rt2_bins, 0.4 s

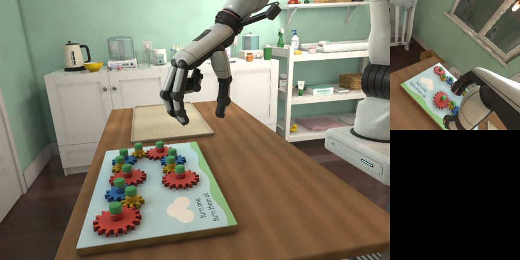R 676 153 177, 1 0 -100, 98 17 0, 69, tips 21 21 177, 34 111 179, 8 112 178, -14 57 94, -30 56 85. Base. Camera 797 786 348, -15 -94 -31, -98 18 -5

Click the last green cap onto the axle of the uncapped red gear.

0 110 124 128 128 128 128 125 128 128 128 128 128 128 128 128 128 128 128 128 128 128 128 128 128 128
